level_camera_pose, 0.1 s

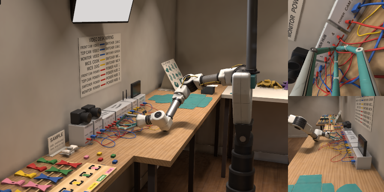R -165 678 2166, -91 24 35, 22 97 -9, 0, tips 0 -5 199, 6 4 195, -6 4 196. Base. Camera 717, 0 22 98, 100 0 0
R459669792409524535522597491000t500500500i500500500m500500500 B500500500

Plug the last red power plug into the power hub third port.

R459669791409524535522597491027t500525489i477486488m523486488
